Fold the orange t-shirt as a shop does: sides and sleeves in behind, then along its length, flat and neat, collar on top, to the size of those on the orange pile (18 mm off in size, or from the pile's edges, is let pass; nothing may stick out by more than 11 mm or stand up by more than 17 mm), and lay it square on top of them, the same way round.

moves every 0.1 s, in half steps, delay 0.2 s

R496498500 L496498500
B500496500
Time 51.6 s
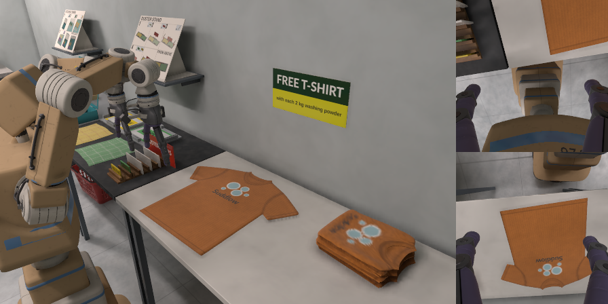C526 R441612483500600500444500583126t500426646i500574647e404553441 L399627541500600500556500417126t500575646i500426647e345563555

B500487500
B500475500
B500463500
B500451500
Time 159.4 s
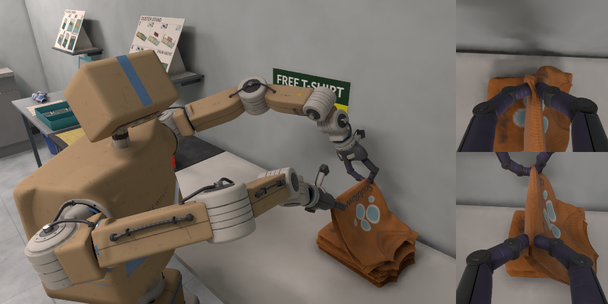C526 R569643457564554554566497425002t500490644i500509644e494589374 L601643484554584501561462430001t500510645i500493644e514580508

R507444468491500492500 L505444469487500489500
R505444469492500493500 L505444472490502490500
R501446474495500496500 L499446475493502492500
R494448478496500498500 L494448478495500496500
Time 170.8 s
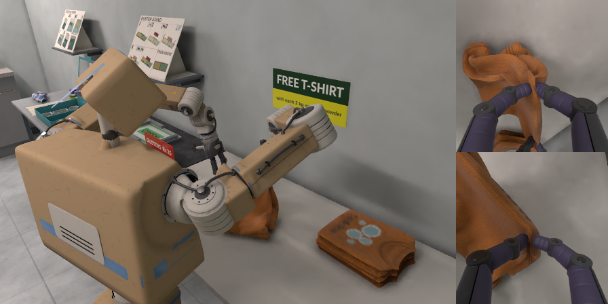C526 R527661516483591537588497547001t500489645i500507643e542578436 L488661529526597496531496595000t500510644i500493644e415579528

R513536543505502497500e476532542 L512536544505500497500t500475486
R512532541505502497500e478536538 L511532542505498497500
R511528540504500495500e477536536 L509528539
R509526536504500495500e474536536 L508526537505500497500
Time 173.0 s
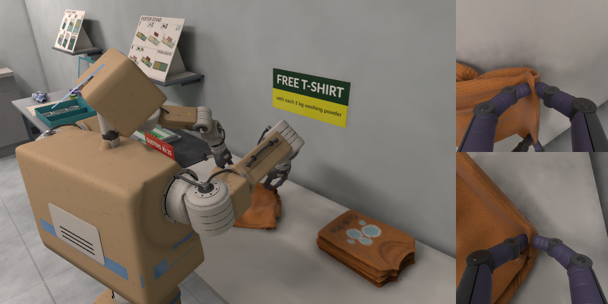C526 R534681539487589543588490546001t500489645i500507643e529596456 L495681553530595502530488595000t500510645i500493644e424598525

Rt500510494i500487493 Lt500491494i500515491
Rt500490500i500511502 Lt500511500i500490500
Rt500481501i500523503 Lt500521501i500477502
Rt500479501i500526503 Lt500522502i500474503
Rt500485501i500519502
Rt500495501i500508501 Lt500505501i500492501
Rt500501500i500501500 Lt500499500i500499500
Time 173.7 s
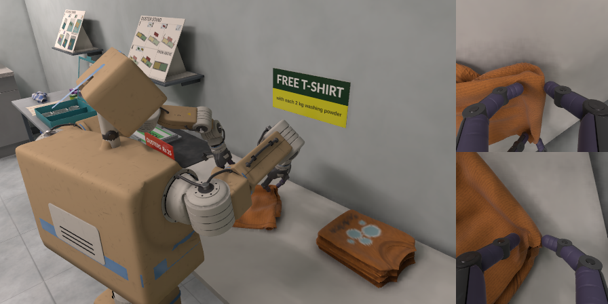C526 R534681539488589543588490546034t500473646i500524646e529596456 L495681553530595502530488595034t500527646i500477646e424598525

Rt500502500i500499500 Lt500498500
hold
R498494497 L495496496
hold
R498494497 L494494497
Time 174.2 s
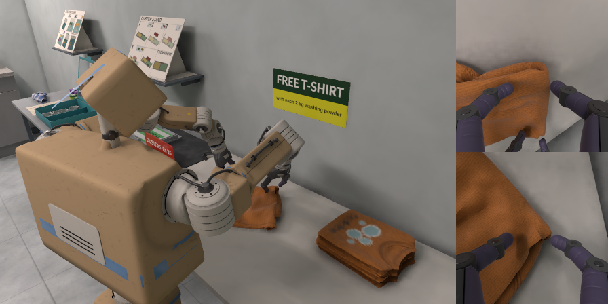C526 R534681539487589543588490546046t500469646i500531646e529596456 L495681553530595502530488595045t500531646i500469647e424598525

R496494498 L495494499
L496494498
R496494498 L495494496
R498492497 L495490496
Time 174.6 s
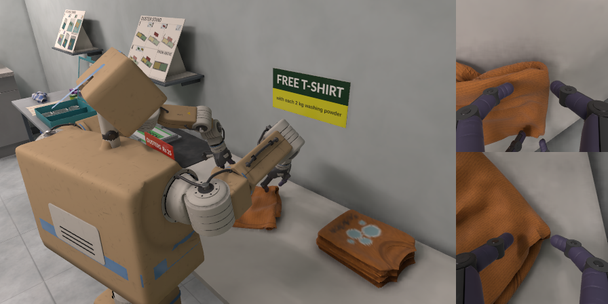C526 R534680539487589543588490546045t500469646i500531646e529595456 L495680553530595502530488595045t500531646i500469647e424597525

R498486497500502500500 L495486499500502500500
R498480497501504502500 L495482496500504500500
R499474498499506503500 L495476496502504499500
R499470498499510505500 L495472496503506501500
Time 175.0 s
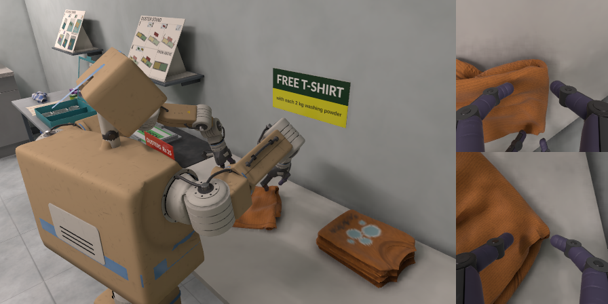C526 R534679539488589543589490545045t500469646i500531646e529594455 L495678553530595502530488595045t500531646i500469647e424596525

R496470498499512505500 L495468499503508501500
R496468498499512505500 L495468499503508501500
R496468498499512505500 L495470499502508499500
R497470495497514506500 L494474494503510501500
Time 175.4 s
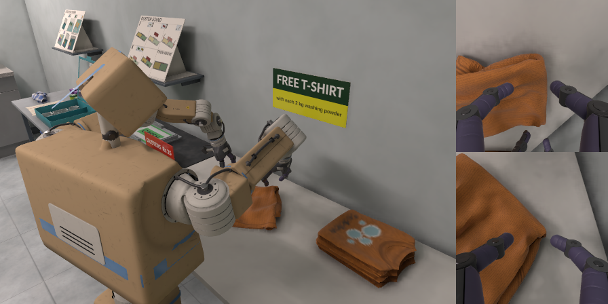C526 R534673539488589544592494539045t500469646i500531646e529591455 L495673553530595502535487593045t500531646i500469647e423593525

R498472492497516506500 L493474492503512501500
R501472486496518509500 L493474488504514502500
R502474480493522511500 L492476486504518502500
R505472472491526512500 L491476480504520502500
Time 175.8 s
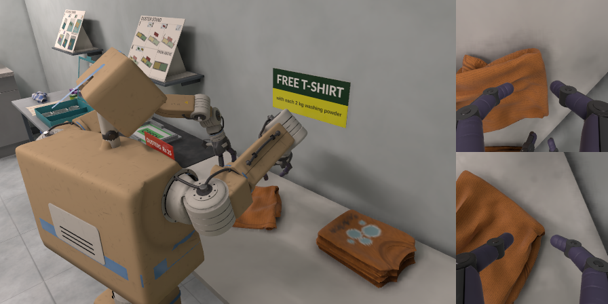C526 R534668539488589543596499529045t500469646i500531646e530587453 L494668552530595502542485590045t500531646i500469647e422589525

R504474467489528513500 L489476477504522502500
R506474462490530515500 L486476471504524502500
R506476459488534516500 L486478469505528504500
R508474458487536514500 L486480469503528505500
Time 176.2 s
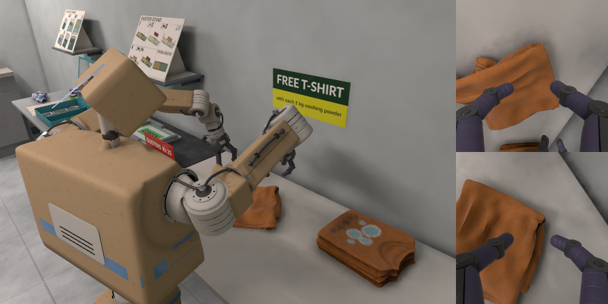C526 R536663533487591540599510510045t500469646i500531646e532583450 L493663548528596501555483582045t500531646i500469647e421584524

R505478458487536514500 L486482469502528503500
R504480459487534514500 L486484469504528502500
R503482461487534514500 L486490469504528502500
R501484462486534513500 L488492468504528502500
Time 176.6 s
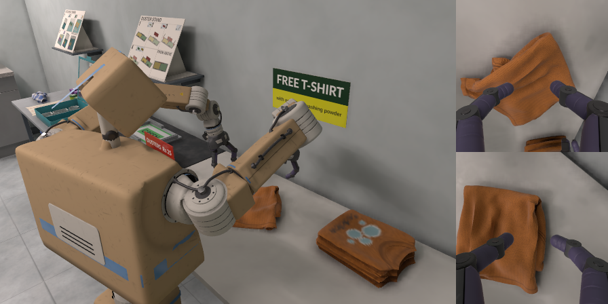C526 R538658525487592536596520483045t500469646i500531646e536579444 L491659542526597498571483568045t500531646i500469647e419579524

R500486465488532511500 L487496470501528502500
R500488468490532510500 L488496472503526501500
R500488468490532510500 L488498472503526501500
R498488469490532510500 L489498469503528501500
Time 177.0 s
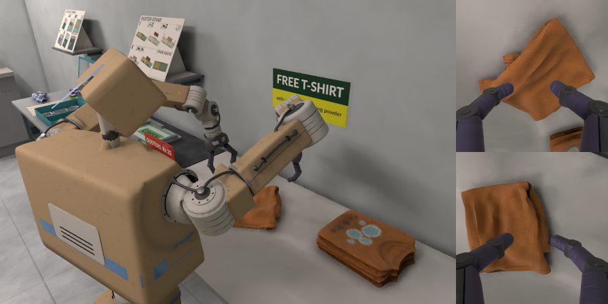C526 R539656517487594532587526459045t500469646i500531646e539577440 L489659536523597495584482552045t500531646i500469647e418575523

R498488469489532509500 L489498469503528501500
R498490469491532508500 L489498469503528501500
R498490469491534508500 L487498470502530499500
R496490470490534510500 L488496468503528498500
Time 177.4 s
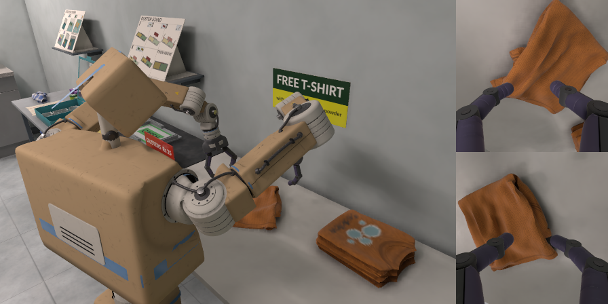C526 R539654511487595529573528438045t500469646i500531646e541576436 L488659529522597494592482534045t500531646i500469647e417572522

R496492470489532509500 L489496469503528498500
R496492470491532508500 L489498469503528501500
R496492470491532508500 L488498468503528501500
R496492470491532508500 L490496467503528498500
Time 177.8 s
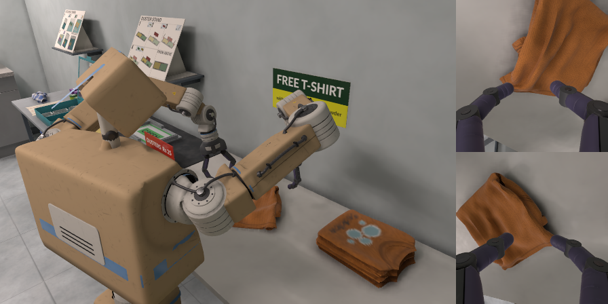C526 R539652504488596525553528420045t500469646i500531646e544576432 L486659523521597491597480513045t500531646i500469647e416570522

R495492471492532507500 L491498468503528498500
R493494472491532505500 L489498469502528499500
R494494474491530505500 L488498468502528499500
R494496474491530505500 L489496469502528499500
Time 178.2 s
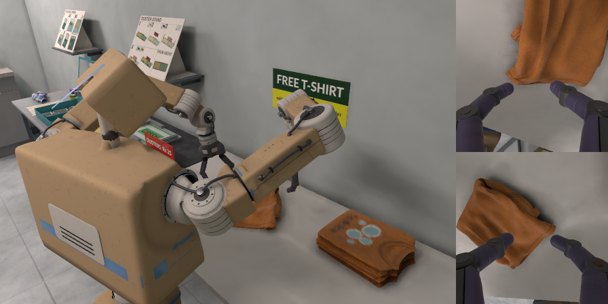C526 R539651498488597523531525409045t500469646i500531646e546576428 L484659516519598490598480493045t500531646i500469647e416568520

R494496474491530505500 L489498469503528498500e505490488
R496496477493524504500 L492498475502522499500e505490488
R496496489497514502500 L494498485502512499500
hold
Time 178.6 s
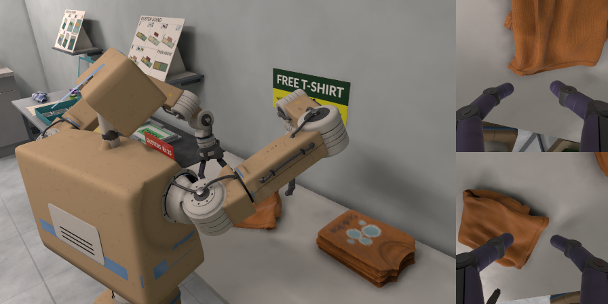C526 R538651493489597520510521403045t500469646i500531646e547576425 L482659510518598488594479473045t500531646i500469647e416565518

hold
R496498498
hold
hold
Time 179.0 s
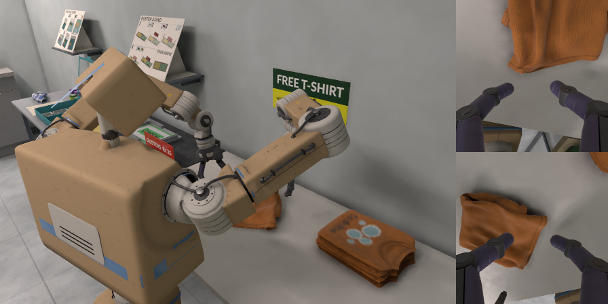C526 R538651492489598519506520402045t500469646i500531646e547576425 L482659509518598488593479470045t500531646i500469647e416564517

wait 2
R496496500 L498498501
R495496503
hold
L497498499
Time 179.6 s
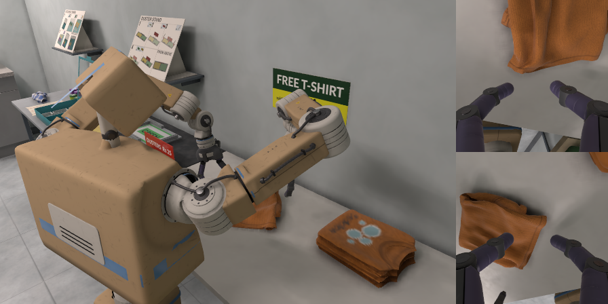C526 R538651492489598519506520402045t500469646i500531646e548576425 L482659509518598488593479470045t500531646i500469647e416564517

hold
hold
L497504499494492501500
L498514501490482503500
L499522503488476507500
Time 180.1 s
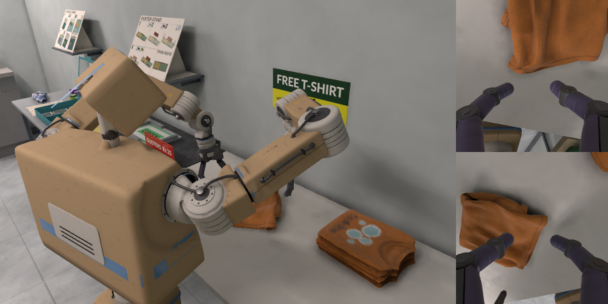C526 R538651493489598519506520402045t500469646i500531646e547576425 L483659509518598488593479470045t500531646i500469647e417564517

L498526501487472510500
L500530500485470511500
L500530500485468511500
L499534503485466511500
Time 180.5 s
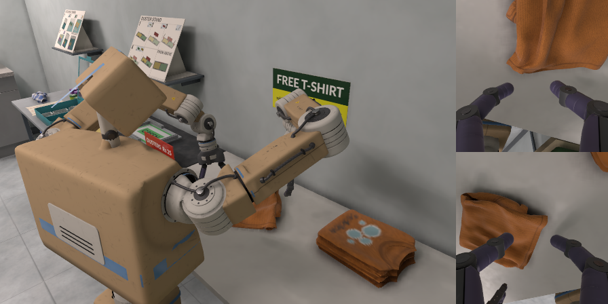C526 R538651493489598519506520402045t500469646i500531646e547576425 L483663510515597482598482487045t500531646i500469647e418570520

L499534503485468511500
L498534501485472511500
L498534501488474511500
L498532501492478509500
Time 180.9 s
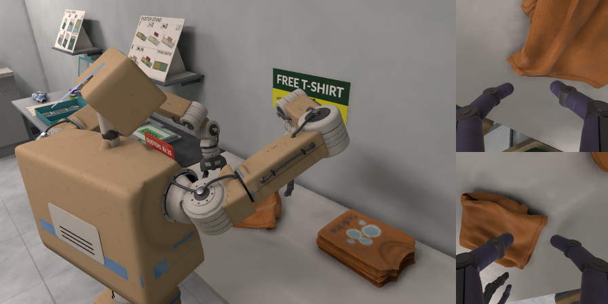C526 R538651493490598519506520402045t500469646i500531646e547576425 L483671510512596475599490511045t500531646i500469647e421578523

L497532499494484506500
L497532499497490502500
L497530499498494501500
L497526499
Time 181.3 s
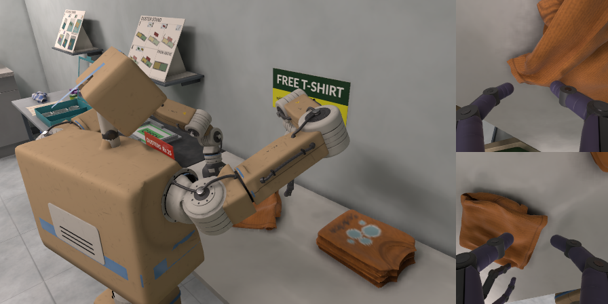C526 R538651493490598519506520402045t500469646i500531646e547576425 L484678510510595470596499527045t500531646i500469647e423586523

L497524499
L497522499
L497520499
L497518499
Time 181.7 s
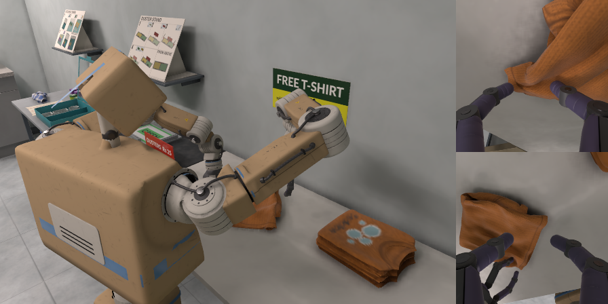C526 R538651493489598519506520402045t500469646i500531646e547576425 L484685510510595469595500530045t500531646i500469647e424591524

L496516498
L497512499e504524500
L496510500e503522501
L495506499e502516499
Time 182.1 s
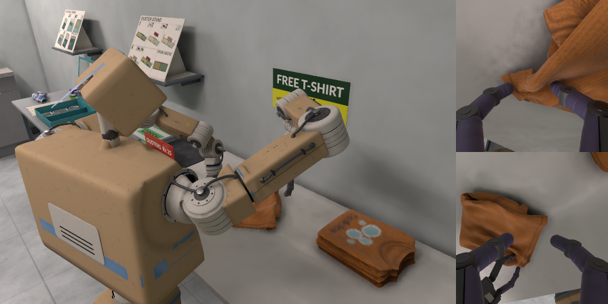C526 R538651493489598519506520402045t500469646i500531646e547576425 L484689510510595469595500530045t500531646i500469647e425594523

Lt500501500
L495504499
hold
Lt500498500i500503500
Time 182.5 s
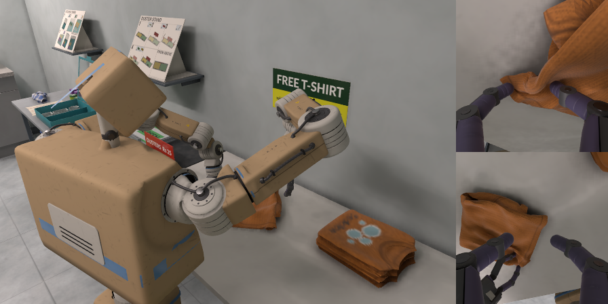C526 R538651493489598519506520402045t500469646i500531646e547576425 L484690510511595469595499530045t500530646i500469646e425596524

Lt500494500i500507499
Lt500487497i500520495
Lt500476492i500534486
Lt500472488i500539481
R496496498 Lt500477491i500530485
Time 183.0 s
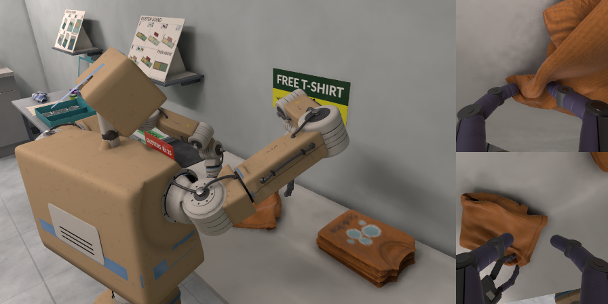C526 R538651493489598519506520402045t500469646i500531646e547576425 L484690510511595469595499530027t500523644i500480644e425596524

Lt500484495i500519492
Lt500487496i500515494
Lt500490497i500511496
L496500498t500494499i500506499
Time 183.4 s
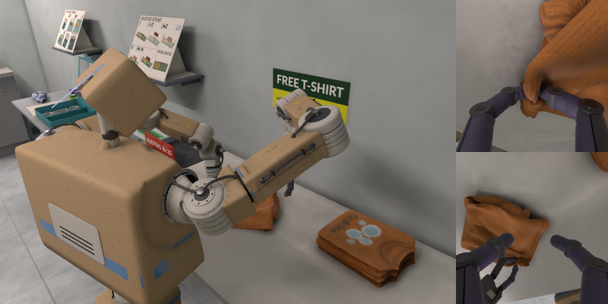C526 R538651492490598519506520402045t500469646i500531646e547576425 L484690510510595469595499530002t500512642i500494641e425597524

Lt500497500i500502501
Lt500499501i500499502
Lt500500501i500498502
Lt500501502i500497502
hold
Li500498501
Lt500495499i500508497
Lt500486494i500522489
Lt500477487i500534479
Lt500477486i500533478
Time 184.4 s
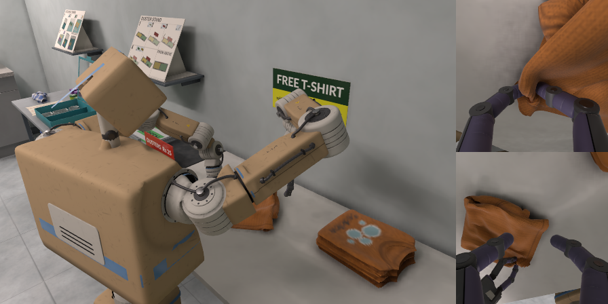C526 R538651492489598519506520402045t500469646i500531646e547576425 L484690510511595469595499530006t500512644i500489645e425596524

Lt500477487
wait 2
L495490499501498502500
L496476500501494502500
L497466502501490502500
L495462507501490502500
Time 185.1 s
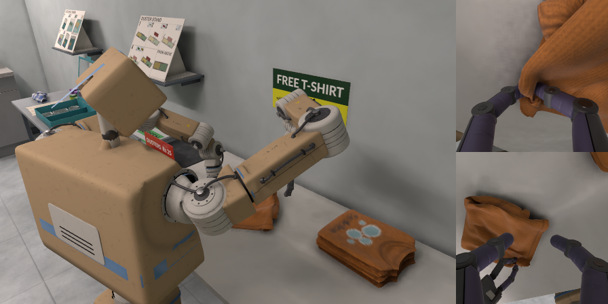C526 R538651492489598519506520402045t500469646i500531646e547576425 L484690510510595470595500530001t500510644i500492644e425596524

L494460510501488502500
L494458510501486502500
L494456513503484501500
L496454516503484501500
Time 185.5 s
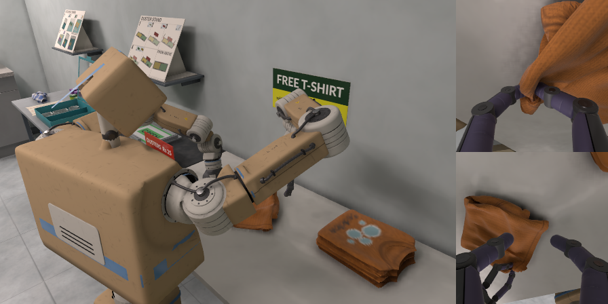C526 R538651492489598519506520402045t500469646i500531646e547576425 L484683512511595471593500538001t500510644i500492644e423591525

L495454519503482501500
L494452522503480501500
R496498498500502500500 L491450528504476502500
R496498498499504503500 L490446534502472503500
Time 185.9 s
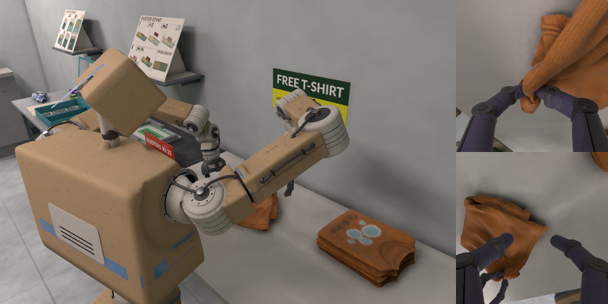C526 R538651492489598519506520402045t500469646i500531646e547576425 L483674515514596475587500548001t500510644i500492644e419585527

R495498499499508503500 L491444540504468502500
R494496497499512503500 L490440550504466502500
R493496495497516502500e494492506 L487440556504462502500
R493498495496518505500e492490507 L487442561504460502500
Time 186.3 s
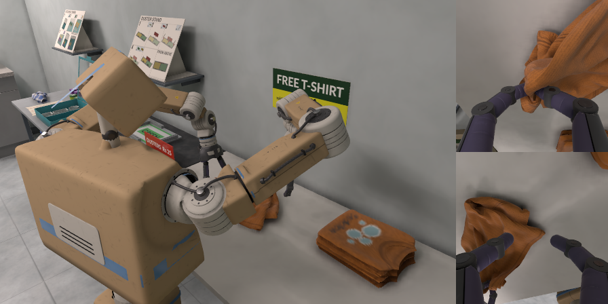C526 R538651492489597519503520402045t500469646i500531646e548576425 L482663523517596480576500565001t500510644i500492644e415579528

R491496496496520505500 L488450563504460500500
R490498494496522505500 L488456563506462499500
R491498496496522505500 L487468561506462499500
R489498497496522505500 L486480559506464499500
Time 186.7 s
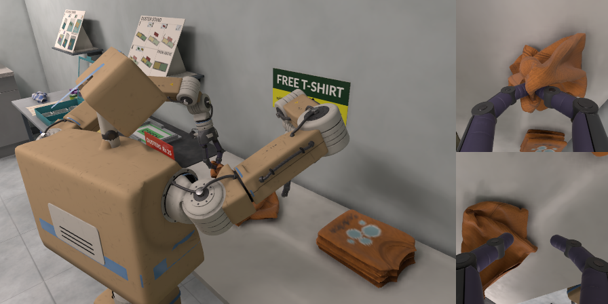C526 R537651492488598518490517402045t500469646i500531646e547575425 L481652535521597488555499583001t500510644i500492644e412574529

R485498497496522505500 L489490557505466497500
R481500499496522505500 L490496554504468495500i500532479
R476502502497524506500 L490498550506468494500
R469504506497526506500 L490498550506470494500
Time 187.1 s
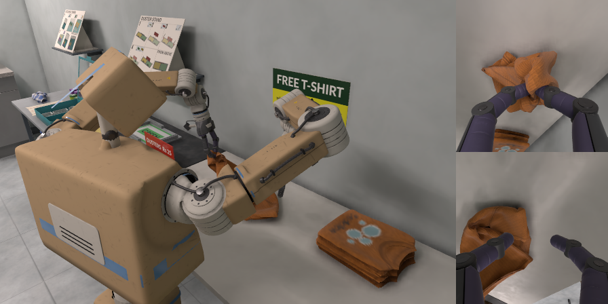C526 R535651491488598517473514405045t500469646i500531646e547575425 L479647548524597497532495595001t500510644i500492644e409573530

R463506508498528508500 L490498547506472494500
R460508511498528508500 L491498549506472494500
R459508512496528509500 L492498546508474493500
R457510513496528509500 L491498544508476493500
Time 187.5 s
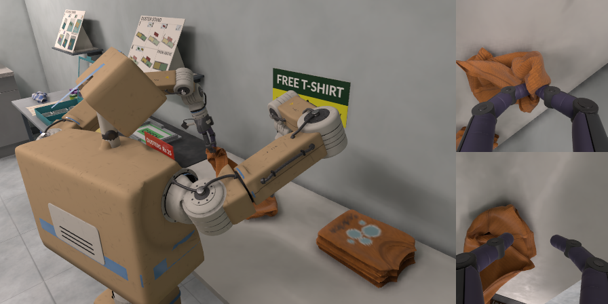C526 R530653493486597518456510411045t500469646i500531646e547577427 L478647559527596506511491599001t500510644i500492644e408575532

R454510513496528509500 L492498542506476494500
R454512513496528509500 L493498539506478494500
R455510514496526509500 L495498535508480493500
R457510513497526511500 L494498534508482493500
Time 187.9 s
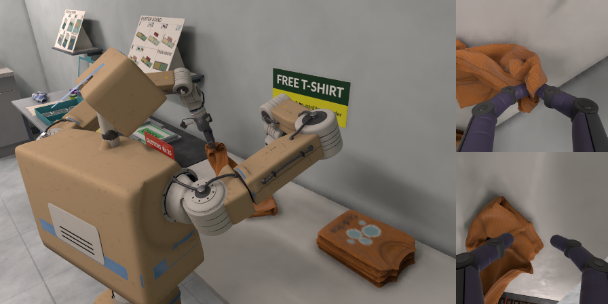C526 R521655496484597518438504422045t500469646i500531646e546580431 L477647570529594515492487599001t500510644i500492644e407576533

R459508512498524508500 L493496532506482494500
R464508509498522508500 L494496526504486495500
R478502506499514505500 L496498516504490495500
R491500501
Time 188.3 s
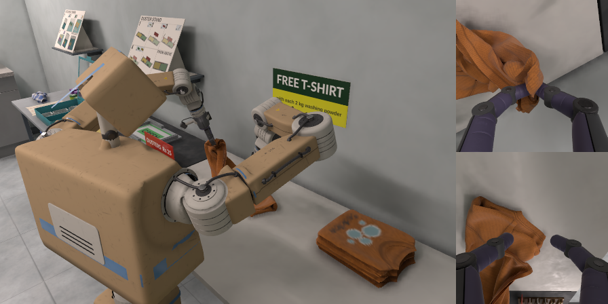C526 R512658499481596519424498435045t500469646i500531646e545583435 L476647577531592523478483596001t500510644i500493644e406578534

hold
hold
hold
hold
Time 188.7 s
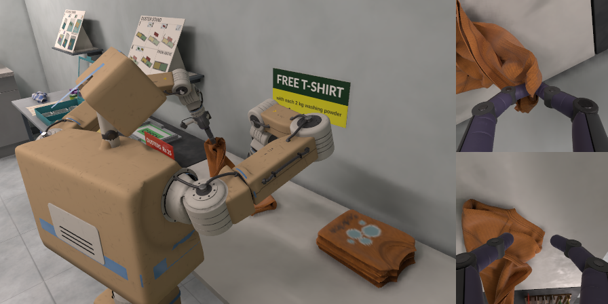C526 R510659500480596519420495440045t500469646i500531646e544584437 L476647580531591526474482595001t500510644i500493644e406579535

L497498495
R501498497
L497496495
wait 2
L496498498
